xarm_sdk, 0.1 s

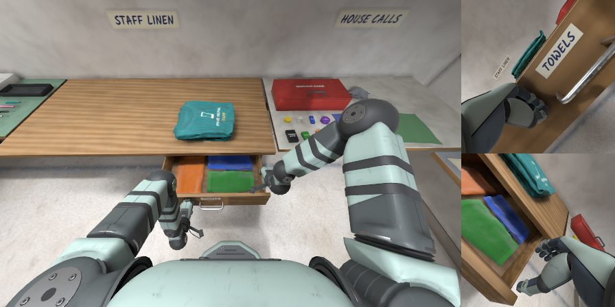R 436 -148 852, 0 0 -100, 100 2 0, 61, tips 12 2 105, 18 76 106, 4 76 105, -11 76 102. L 372 201 698, 50 2 -86, -86 -1 -50, 0, tips 13 -34 104, 18 -42 105, 3 -37 103, -10 -42 102. Base. Head 0 55. Camera 122 -1 1517, 57 0 -82, 0 -100 0
right.set_servo_cartesian([436.3, -148.1, 852.3, -179.9, -0.2, 91.0])
right.set_gripper_position(643)
right.move_thumb(12.4, 2.5, 104.9)
right.move_index(17.9, 75.9, 105.6)
right.move_middle(3.6, 76.1, 105.5)
right.move_ring(-10.6, 76.5, 102.1)
left.set_servo_cartesian([372.3, 200.8, 698.0, -149.8, 0.6, -89.0])
left.set_gripper_position(0)
left.move_thumb(12.6, -34.4, 103.5)
left.move_index(18.4, -42.1, 105.3)
left.move_middle(3.2, -36.9, 103.5)
left.move_ring(-10.4, -42.3, 102.4)
base.move(0.0, 0.0, 0.0)
head.move(0.0, 54.9)

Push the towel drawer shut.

right.set_servo_cartesian([437.3, -147.8, 851.8, -179.8, -0.1, 91.0])
right.set_gripper_position(645)
right.move_thumb(12.4, 2.3, 104.8)
right.move_index(17.8, 76.1, 105.6)
right.move_middle(3.6, 76.3, 105.5)
right.move_ring(-10.6, 76.7, 102.1)
left.set_servo_cartesian([395.2, 202.4, 695.6, -148.8, 0.2, -89.2])
left.move_thumb(12.9, -39.2, 102.9)
left.move_index(17.6, -40.0, 104.5)
left.move_middle(2.6, -41.5, 104.4)
left.move_ring(-10.4, -42.2, 102.4)
head.move(0.0, 54.8)
